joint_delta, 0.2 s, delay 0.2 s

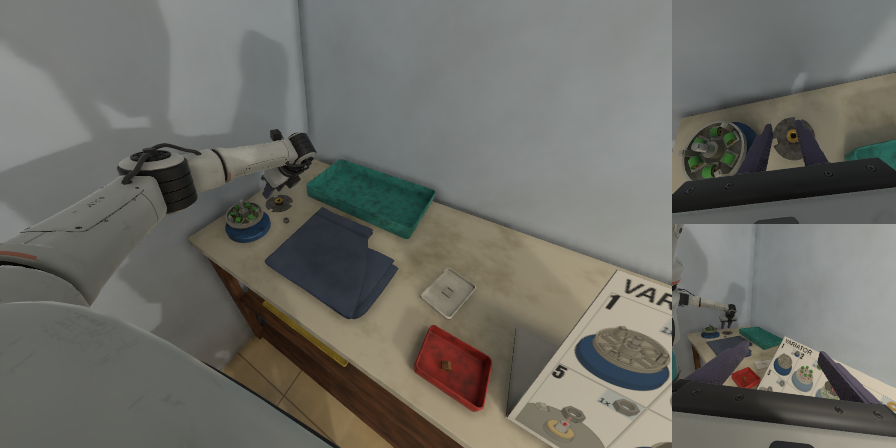R joints 166 28 77 133 -130 -112 2, 207 -379 349, 84 53 -13, 53 -85 2, 128. L joints 77 38 -88 54 -135 84 100, 627 506 65, 15 62 -77, 97 -22 1, 42. Torso joints 356. Base. Head 26 44. Camera 144 36 529, 65 31 -69, 44 -90 0

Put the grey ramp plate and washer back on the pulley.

L480505479515468433462500 B500500500
